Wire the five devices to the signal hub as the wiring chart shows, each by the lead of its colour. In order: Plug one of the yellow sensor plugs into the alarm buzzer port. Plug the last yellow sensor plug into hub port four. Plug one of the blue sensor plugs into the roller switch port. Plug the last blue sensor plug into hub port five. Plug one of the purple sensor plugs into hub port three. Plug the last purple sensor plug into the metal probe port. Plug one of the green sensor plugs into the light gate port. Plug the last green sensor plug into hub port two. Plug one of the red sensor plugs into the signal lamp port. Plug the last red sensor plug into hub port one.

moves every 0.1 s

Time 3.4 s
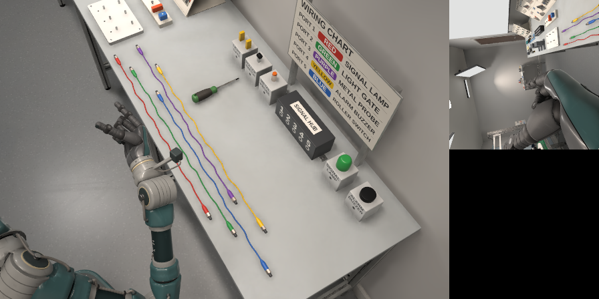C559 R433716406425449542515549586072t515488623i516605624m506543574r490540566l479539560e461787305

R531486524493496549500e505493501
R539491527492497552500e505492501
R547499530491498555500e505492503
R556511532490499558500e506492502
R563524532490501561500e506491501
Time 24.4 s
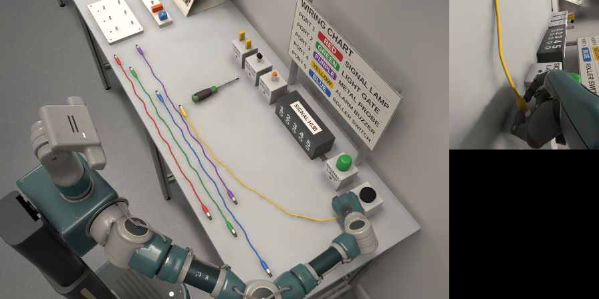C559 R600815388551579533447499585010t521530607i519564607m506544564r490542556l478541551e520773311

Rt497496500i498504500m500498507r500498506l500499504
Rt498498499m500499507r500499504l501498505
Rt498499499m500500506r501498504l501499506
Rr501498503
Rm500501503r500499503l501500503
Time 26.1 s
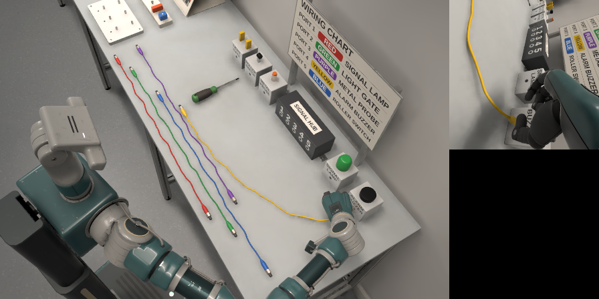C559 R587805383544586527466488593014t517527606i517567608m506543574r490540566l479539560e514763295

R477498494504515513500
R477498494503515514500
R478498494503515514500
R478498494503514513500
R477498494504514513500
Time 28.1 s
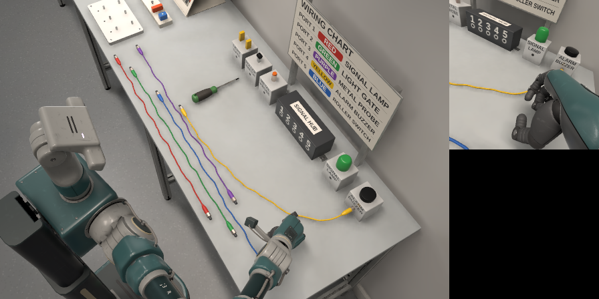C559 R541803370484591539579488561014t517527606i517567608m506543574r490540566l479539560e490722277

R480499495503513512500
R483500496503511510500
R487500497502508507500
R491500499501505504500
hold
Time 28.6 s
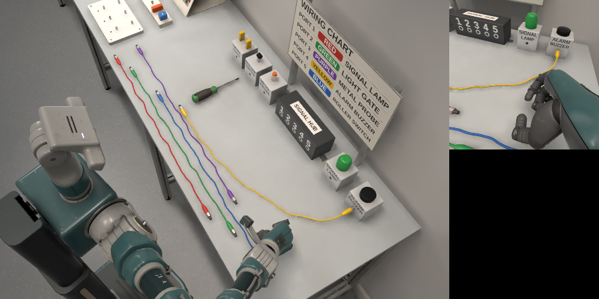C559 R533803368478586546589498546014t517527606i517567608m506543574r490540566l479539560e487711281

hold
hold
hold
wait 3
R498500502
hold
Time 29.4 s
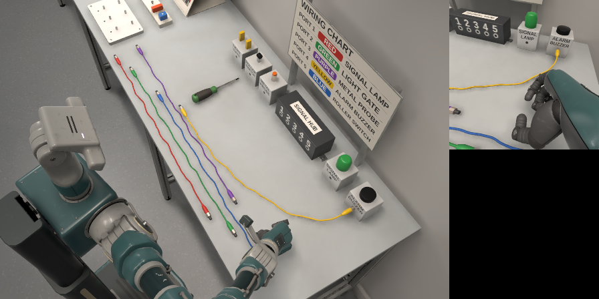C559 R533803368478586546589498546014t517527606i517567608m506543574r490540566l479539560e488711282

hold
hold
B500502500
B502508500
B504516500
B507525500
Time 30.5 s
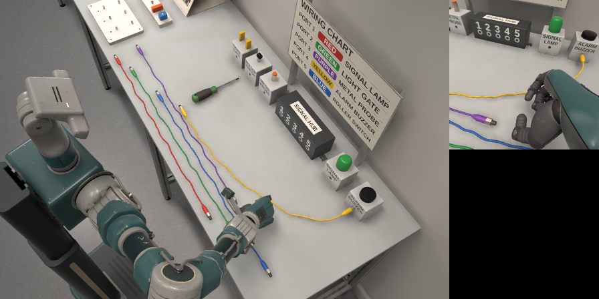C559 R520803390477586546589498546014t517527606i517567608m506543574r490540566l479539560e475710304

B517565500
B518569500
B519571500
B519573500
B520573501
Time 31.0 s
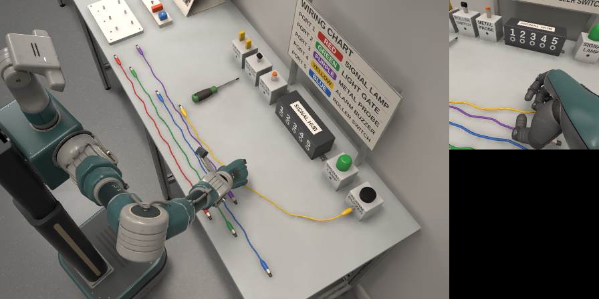C559 R504803418478586546589498546014t517527606i517567608m506543574r490540566l479539560e457710335

B520573501
B519571500
B518568500
B517564500
B516559500
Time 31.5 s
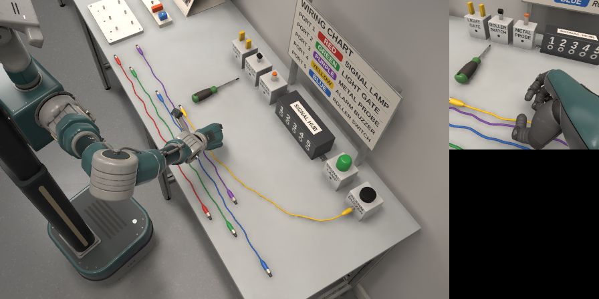C559 R484803454478586546589498546014t517527606i517567608m506543574r490540566l479539560e439711367

R499500500 B514553500
B512546500
B510539500
B508531500
B506523500
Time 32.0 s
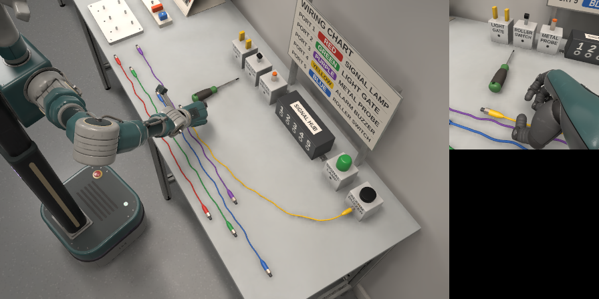C559 R472803474478586546589498546014t517527606i517567608m506543574r490540566l479539560e427711386

B504514500
hold
hold
hold
hold
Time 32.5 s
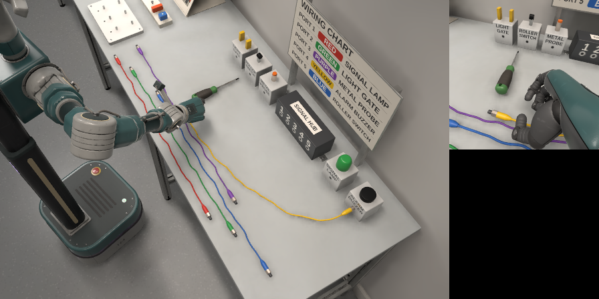C559 R471803476477586546589498546014t517527606i517567608m506543574r490540566l479539560e425711389

hold
hold
hold
hold
R494508505
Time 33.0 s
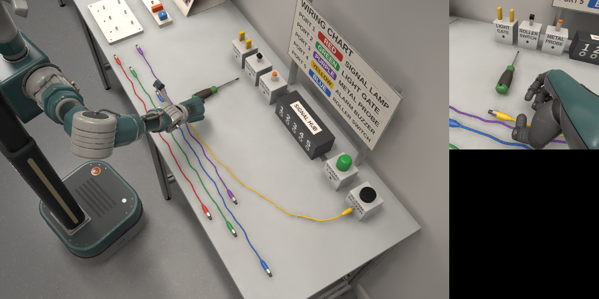C559 R470803477477586546589499546014t517527606i517567608m506543574r490540566l479539560e425710390

R489517510500499500500
R488528519e534496535
R494533525500499500500e541508537
R499534523500499500500e539516534
R502529517e530520523
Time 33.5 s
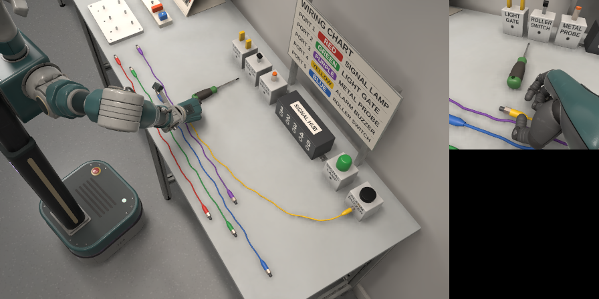C559 R467817486476586545588499548014t517527606i517567608m506543574r490540566l479539560e441710407

R502520509e518518511
R502513504e511515504
R502510503e507513500
R503508503e506512499
R502506502e504508499
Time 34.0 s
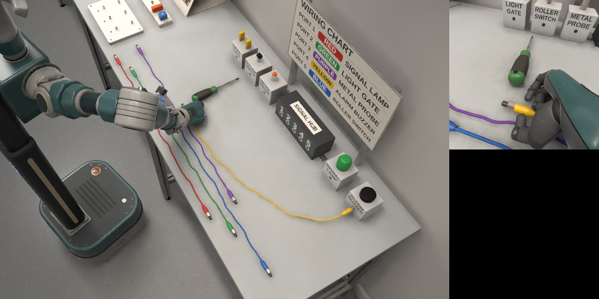C559 R469824488476586546588499548013t518526606i518566607m506543574r490540566l479539560e447716411

Re503506499
R500504500500500500500
Rt498501501
Ri499502502r499500500
Rt497501501
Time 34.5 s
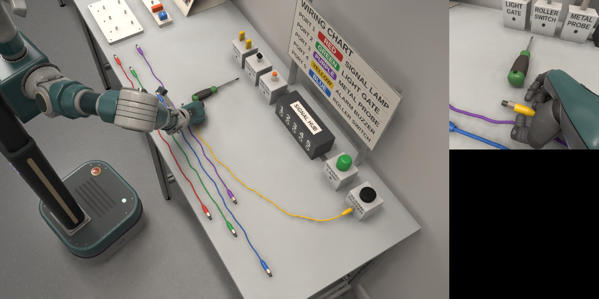C559 R469824488476586546588498548013t519527606i518566607m506543574r490540566l479539560e447716411

hold
Ri499503502
Rt498505500i500496501
Rt499505500
hold
R498505500t499504500i501495500
hold
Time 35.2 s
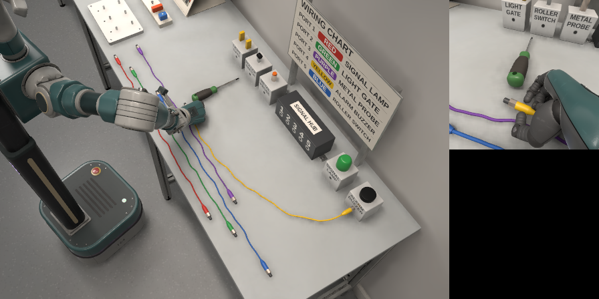C559 R470824489477586546588498548008t519530606i518562607m506543574r490540566l478539560e448716411

Ri500496500
Rt498498500i500496500
R498503500i500496501
R498503500t499500500i500500501
R497502500t499507498i501496498m500500499r500500499l500500499
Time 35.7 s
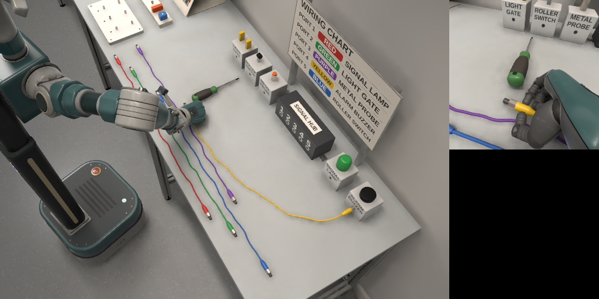C559 R470824489477586546588498548006t519529606i519557607m506543574r490540566l478539560e448716411

R497501499498500499500t500515495i502491494m500500497r501500497l501500497
R498501500494500497500t501518492i503486491
R499500500491500495500t501517492i503485491m500500497r500500497
R499500501491500495500m500500497r500500497l501500498
R499500500494500496500m500500497l501500498
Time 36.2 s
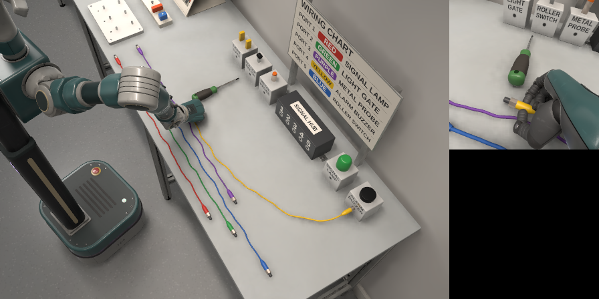C559 R470824489481591538588498548001t519534605i519557607m506544570r490540562l479539556e449708424

Rt501516492m500500497r500500497l500500498
Rm500500497r500500497l500500498
hold
Ri503484491m500500497r500501498l500501498
R499499500
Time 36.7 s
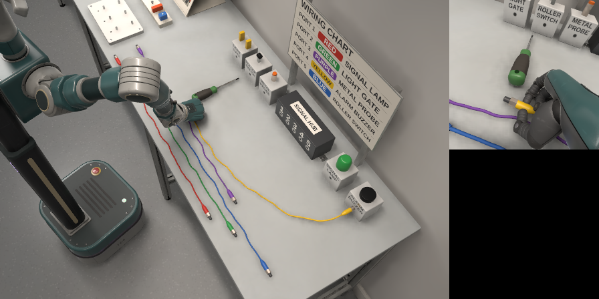C559 R470824488483592536588498548001t519534605i519557607m506544565r491540558l479540553e449707426

R499491499
R498480499t501517491m500501498r499501499l500501498
R498467500t500513494i502487493
R498462500t500508496i501491495m500501498r500501498
R498466500t500508497i501491496m500501499r500501499l500501499
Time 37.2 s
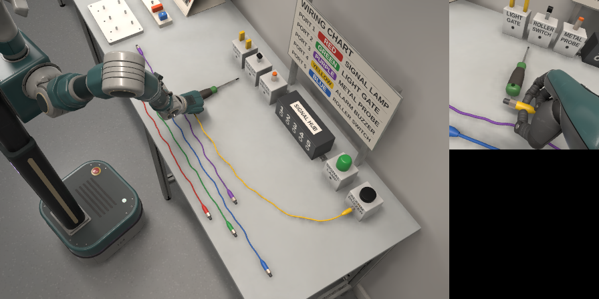C559 R470813488483592535588498548002t518534606i518557608m506545563r490541557l478541551e441698423

R499476500
R499488500r499502499
hold
hold
hold
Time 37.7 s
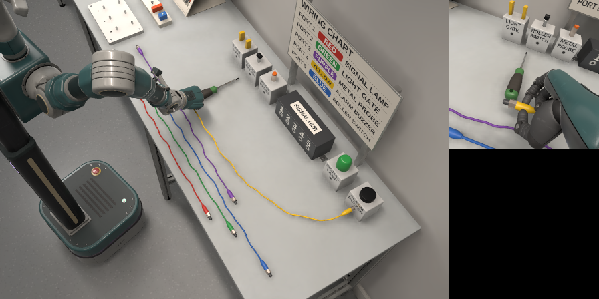C559 R470807488482592535588498548002t517534606i518557609m506545562r489543555l478542550e436694421

R502498493499502503500
R506497485497505506500
R512495476495509509500
R515495470494511511500
R516495468494511512500
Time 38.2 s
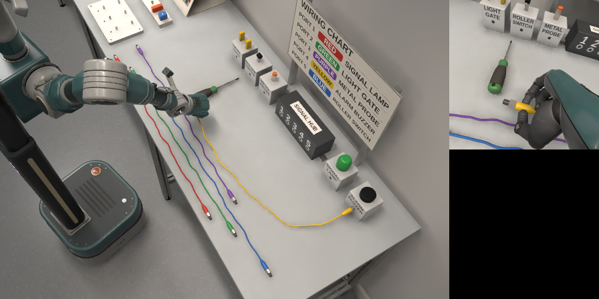C559 R475805478474591532592513537002t517534606i518557609m506545562r489543555l478542550e432694414

R515496470495510512500t501509495i502490494e492510475
R512496476495508509500t501508496i502491495e495510481
R508497483496506506500e497507487
R503498492498503503500t501509496e500504494
Rt501508496e501503497
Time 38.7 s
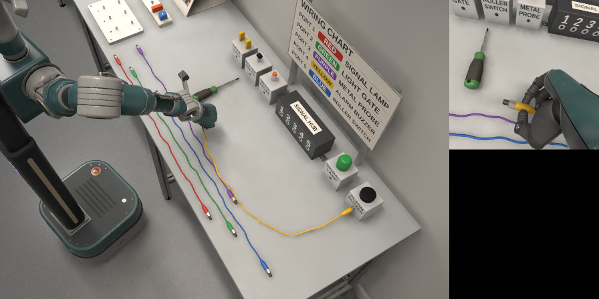C559 R480804468466589530593527525002t517534606i519557609m506545562r489543555l478542550e429697406

hold
hold
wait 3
R499499499
hold
hold
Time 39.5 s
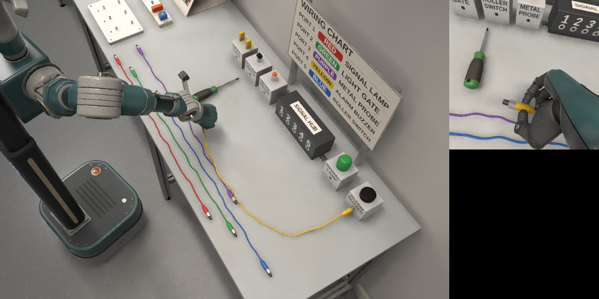C559 R480804468466589530593527526002t517534606i519557609m506545562r489543555l478542550e429697406

hold
hold
Re501507492
Re500512485
Re500517481
R499500500e499520479
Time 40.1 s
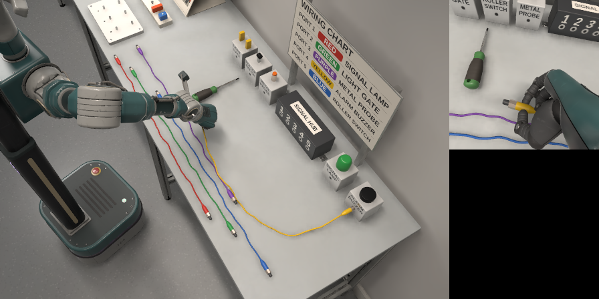C559 R480804468466589530593527526002t517534606i519557609m506545562r489543555l478542550e429701402

Re499522478
Re499525476
R499499501499500500500e499528475
Re499531476
Re499533477
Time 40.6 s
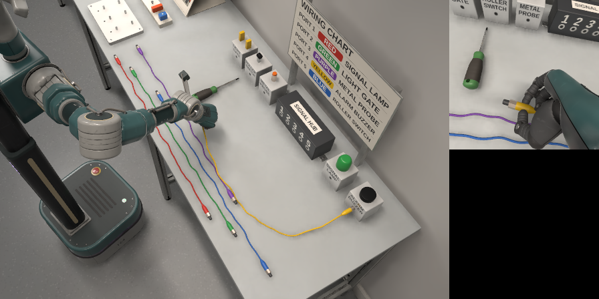C559 R480804468466589530593527525002t517534606i519557609m506545562r489543555l478542550e428713391

Re499533479
R498500501e499532482
Re499531485
Re499530487
Re499529489
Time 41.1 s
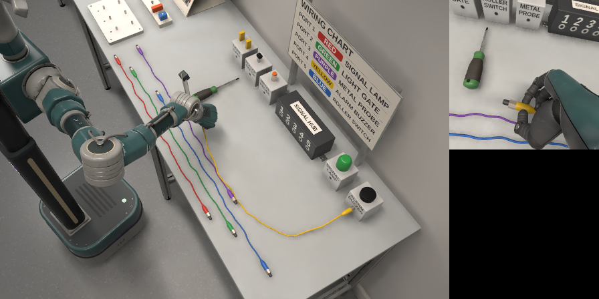C559 R480804468466589530593527525002t517534606i519557609m506545562r489543555l478542550e428728382

Re499526491
Re499526492
Rt502508497e500523495
Re499520495
R498500501
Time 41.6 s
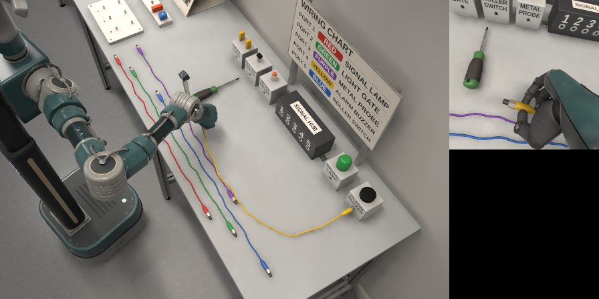C559 R480804468466589530593527525002t518534606i519557609m506545562r489543555l478542550e427740379

hold
hold
hold
R505499497500503499500
R511499493500508498500
R518498489499513497500
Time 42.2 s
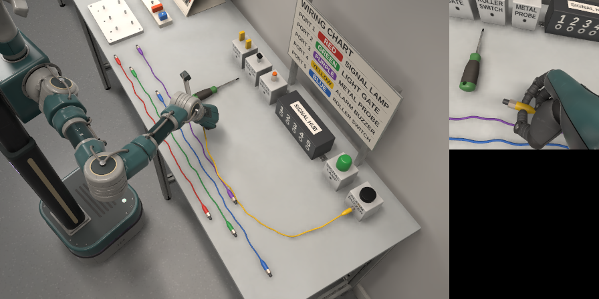C559 R482804467469590531594526521002t518534606i519557609m506545562r489543555l478542550e427741378

R522498487499516496500
R526498485498518496500
R527498484498519495500
R528498484498520495500
R527498484499520495500
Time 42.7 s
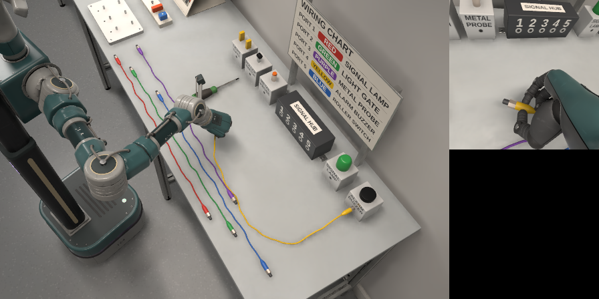C559 R496803459485592537598520490002t518534606i519557609m506545562r489543555l478542550e428741379

R527498484499519495500
R527498485498519495500
R528498485498520495500
R528498485498520496500t501510495i501491494
R527498484499519496500t501509496i501492495
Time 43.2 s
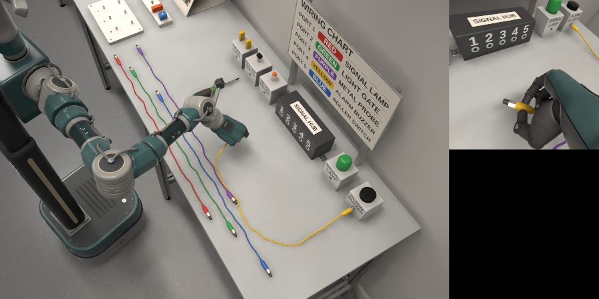C559 R510802452503593537591513460002t518534606i519557609m506545562r489543555l478542550e432743382

R527498485498519495500
R527498485498520495500
R528497486498520495500i502491495
R528497485499520495500i502492495
R527498485498519495500i502491495
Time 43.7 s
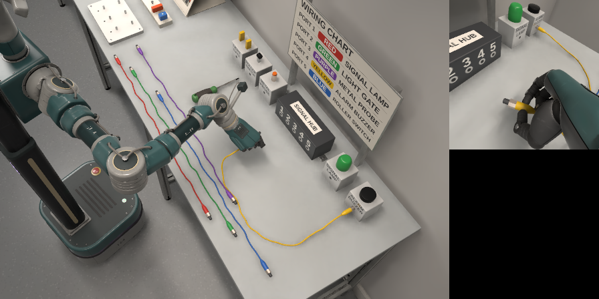C559 R527802443523593530570505429002t518534606i519557608m506545562r489543555l478542550e439748387

R525498486498518495500
R522498489499516496500
R517498491499513497500t502511495i502489494
R511498494499509498500t501508496i501492495
R505498497
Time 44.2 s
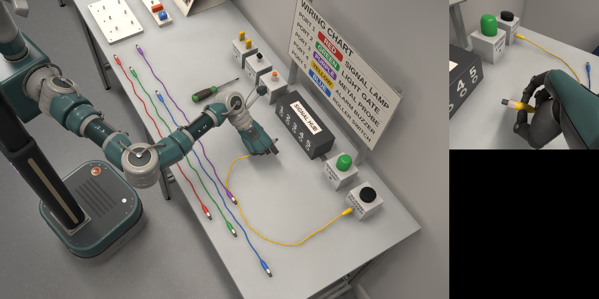C559 R538801437534592521550501414002t519534606i521557609m506545562r489543555l478542550e445754394

Ri499491495
hold
hold
R505507504500500499500
R513515508
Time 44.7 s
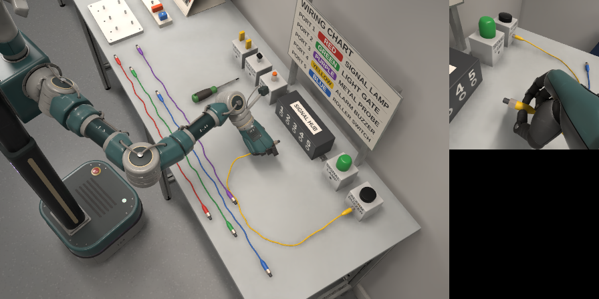C559 R539802437535591521550500413002t519534606i519557608m506545562r489543555l478542550e446755395

R523525514500501500500
R528528517
R527527517500501499500t501509496
R524520514t501511495i502489494e515515529
R520510512t501513494i502488493
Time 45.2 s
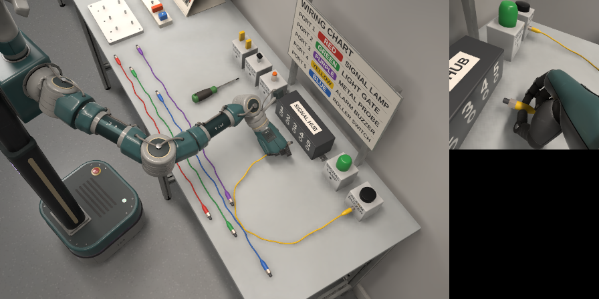C559 R552815445535591520548501412002t519534606i518557608m506545562r489543555l478542550e455764408

R516502510t502514493i503486492
R508499506t502516492i503485491
R502499502t501512494i502489493
Rt501508496i502492495
hold
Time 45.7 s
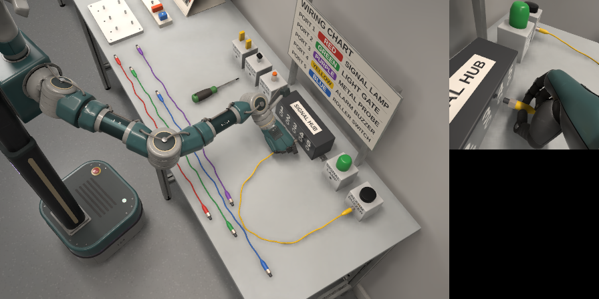C559 R557816447536591520548500412002t519534606i518557608m506545562r489543555l478542550e457766414

hold
R500499501
R502499501
R504499502500499499500
R503499503
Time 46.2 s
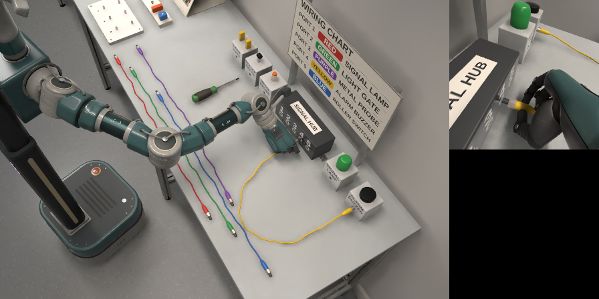C559 R558816448536591520549500413002t519534606i519557608m506545562r489543555l478542550e457766415

R503498503
R502498502
R501498502500500500500t501509496i501491495
R500499502t501511495i501489494
Rt502513494i502487493
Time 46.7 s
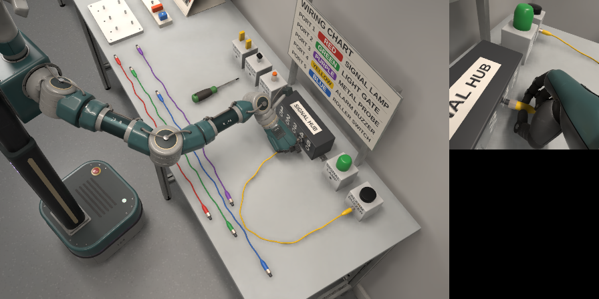C559 R560816448536591520549500413002t518534606i519557608m506545562r489543555l478542550e458767417

Rt503514493i503486492
Rt503516492i503485491
R501499503t503518490i504483489
R504500506t503519490
R506500510
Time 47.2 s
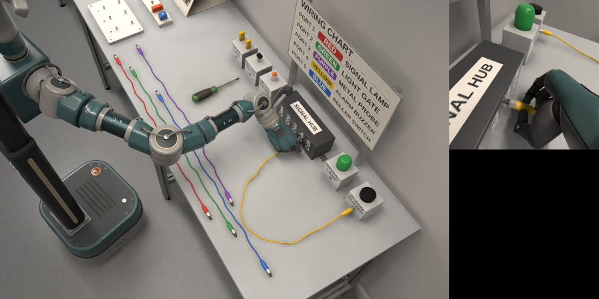C559 R560816449536591520549500413002t518534606i518557608m506545562r489543555l478542550e458767418

R507500512
R506500512
hold
hold
R501499505
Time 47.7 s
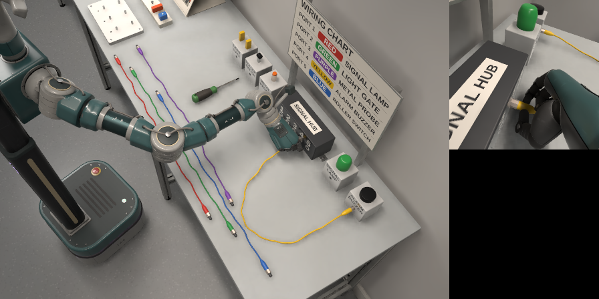C559 R562817450537591520548500412001t516535606i518557608m506545562r489543555l478542550e459768421

R499499502
R497499499
R496499499
R497499500t502518489i504482488
hold
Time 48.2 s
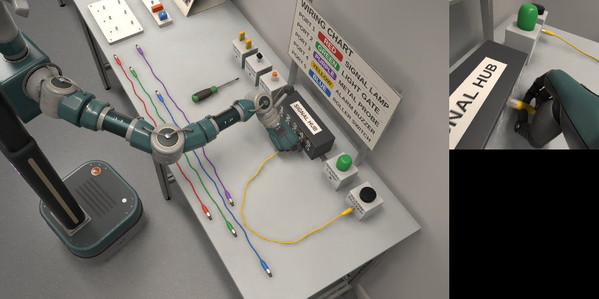C559 R561817450536591520549500413001t517535606i518557608m506545562r489543555l478542550e459768419

hold
Rt501509495i502490495
Rt501500500i500499500
Rt500499500i500501500
Rt500499500i500501500
Rt500498500i500501499
Rt500497501i500502499
Rt500493500i499509499m500499504r500498504l500498503
Rt500493501i499509499m500498507r500499503l500499503
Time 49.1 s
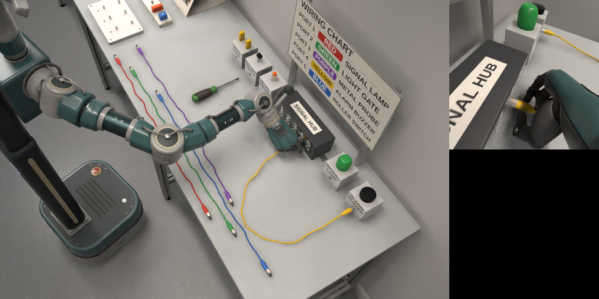C559 R561817450536591520549500413011t518529607i518565608m506545564r490542557l478541552e459768419

Rt500497500i499506500m500499508r500498507l501498506
Ri500501500m500499507r500499504l501499503
Ri500499500m500500505l501498504
Rr500500502l501499503
Ri500499500m500500502
Rr500500502
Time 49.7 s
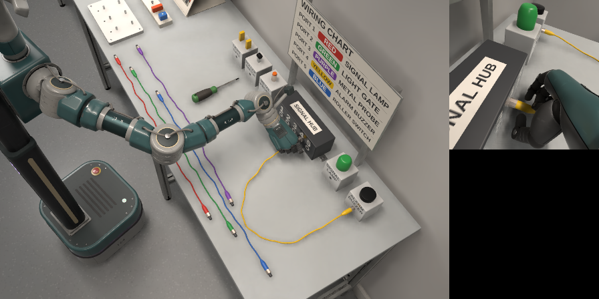C559 R561817449536591520549500413013t518527607i517567607m506543574r490541564l479539558e459768418

Rr500500502l500500501
R497497499
R494488497
R490478496r500499501
R482467496500497500500
R473462497500493499500r500500501
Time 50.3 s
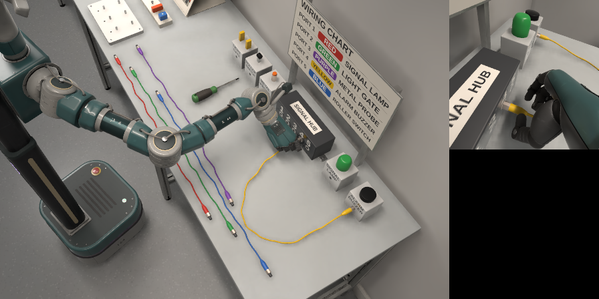C559 R558809448536591521550500413013t518527607i517567608m506543574r490540566l479539559e457765413

R463461498501487499500
R456463501501482499500
R453463503502480500500
R452464504502480500500
R452465504502479500500
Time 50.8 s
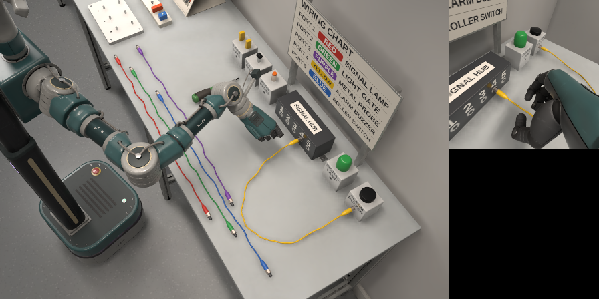C559 R537790449531590532572499431013t518527607i517567608m506543574r490540566l479539559e444752392

R451467504502479499500e465477467
R451470505502479499500
R451475505502479500500
R451480505502478500500
R451484505502478500500
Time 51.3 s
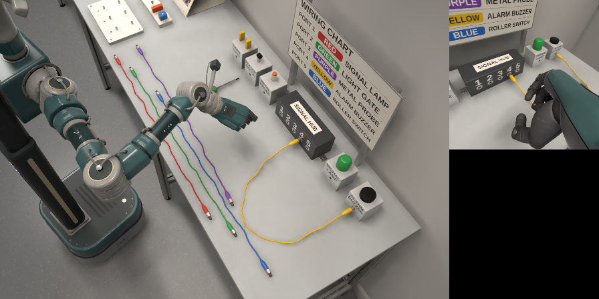C559 R512776451520588543592499460013t518527607i517567608m506543574r490540566l479539559e426742377

R451489505502478500500
R452494505503479500500
R452499505503479500500e460497484
R452503506503478500500e462502486
R452506506502478501500e466505489
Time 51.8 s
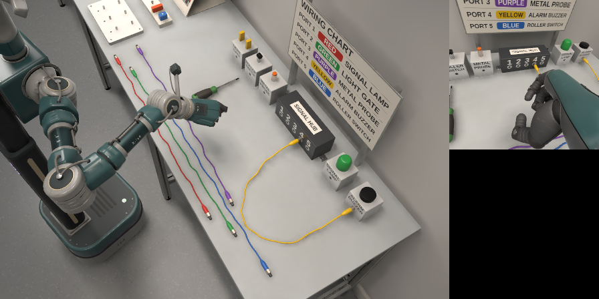C559 R488774454504587549600498496013t518527607i517567608m506543574r490540566l479539559e406739369

R453508506502479501500
R455508507502480500500
R459507507502481500500
R469505505502485500500
R479504504502490501500
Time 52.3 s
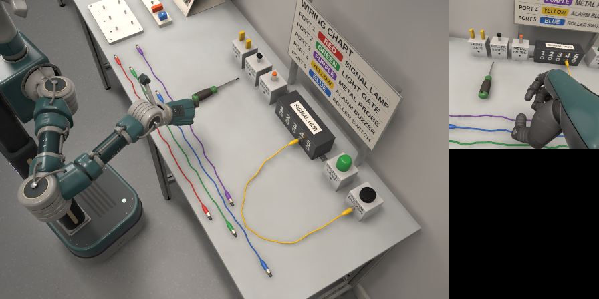C559 R466778456488586550596498527013t518527607i517567608m506543574r490540566l479539559e392742365

R489502502501495501500
hold
hold
hold
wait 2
R500500502
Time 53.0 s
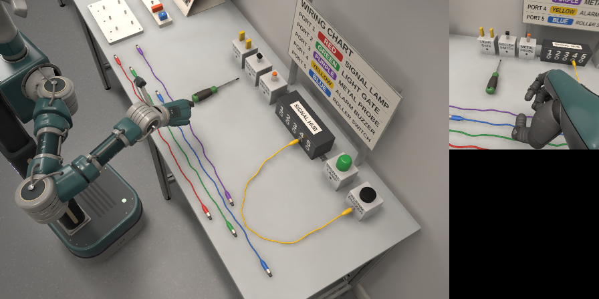C559 R463778456485585550595498531013t518527607i517567608m506543574r490540566l479539559e390743365

hold
R501500502
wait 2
R499500501
hold
B499508500
